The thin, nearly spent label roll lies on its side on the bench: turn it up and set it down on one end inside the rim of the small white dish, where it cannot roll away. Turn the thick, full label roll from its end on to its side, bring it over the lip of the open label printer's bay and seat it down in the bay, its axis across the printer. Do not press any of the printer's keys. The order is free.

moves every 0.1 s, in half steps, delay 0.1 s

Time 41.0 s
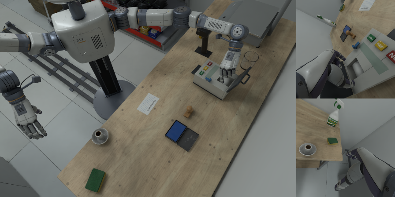C560 R371692332500600500539500408096t515488623i521606624m504606625r487607622l472604602e296637407 L590716404526594478566500575051t515498625i515408626m506457574r490461565l478461559e535683480

L484420523r500499501
L476412535r500499501
L470412543
L468414547e500476549
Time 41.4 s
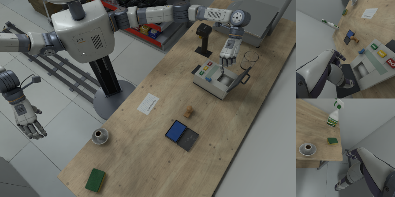C560 R371692332500600500539500408096t515488623i521606624m504606625r487607622l472604602e296638407 L586701409526594478566499575051t515498625i515408626m506456574r490460566l478461559e535679485

L470426543e500478542
L477442533
L485464522
L493482510
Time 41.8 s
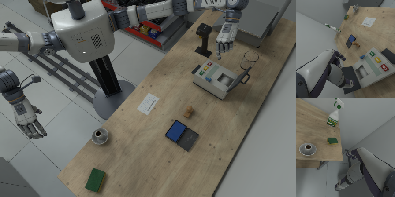C560 R370692333500600500539500408096t515488623i521606624m504606625r487607622l472604602e296637406 L581686418526594478566499575051t515498625i515408626m506456574r490460566l478461559e535675494

hold
hold
hold
hold
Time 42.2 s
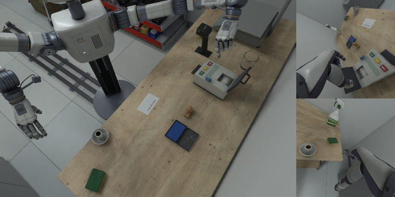C560 R371692332500600500539500408096t515488623i521606624m504606625r487607622l472604602e296637406 L580685418526594478566500575051t515498625i515408626m506456574r490460566l478461559e535675494

hold
hold
hold
hold
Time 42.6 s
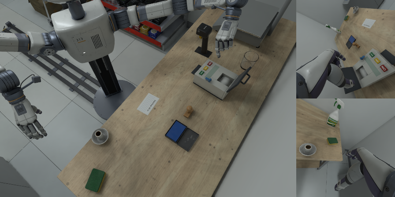C560 R371692332500600500539500408096t515488623i521606624m504606625r487607622l472604602e296637406 L580685418526594478566500575051t515498625i515408626m506456574r490460566l478461559e535675494

done
